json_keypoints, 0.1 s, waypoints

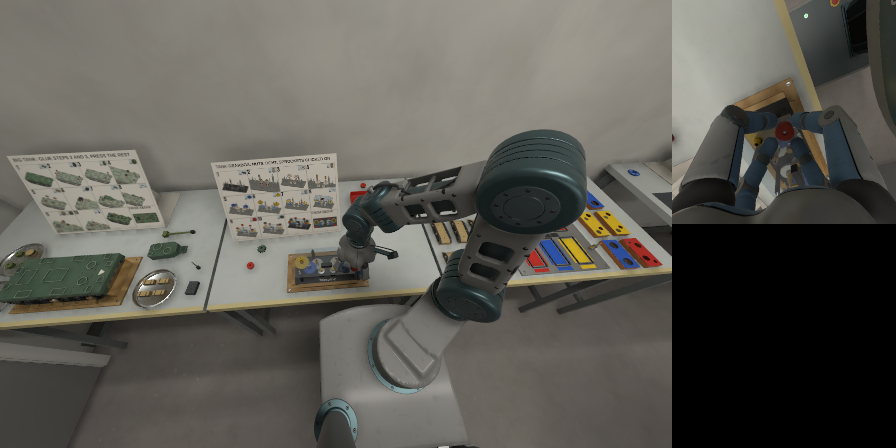R 312 80 96, 0 0 -100, -37 93 0, 32, tips 0 -25 157, 26 0 158, 0 26 158, -25 0 158. Base. Camera 13 159 754, 58 -4 -82, -7 -100 0
{"arm": {"points": [312.0, 79.9, 215.9, 321.4, 55.7, 95.9, 302.3, 104.2, 95.9], "thumb": [0.0, -25.2, 157.0], "index": [25.8, 0.0, 157.6], "middle": [0.0, 25.8, 157.5], "ring": [-25.4, 0.0, 157.8]}, "base": [0.0, 0.0, 0.000]}

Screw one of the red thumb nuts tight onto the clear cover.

{"arm": {"points": [310.8, 79.3, 216.4, 334.9, 74.2, 96.3, 286.1, 84.2, 96.4], "thumb": [0.0, -24.2, 157.0], "index": [21.8, 0.0, 156.6], "middle": [0.0, 22.8, 156.5], "ring": [-21.4, 0.0, 156.8]}}
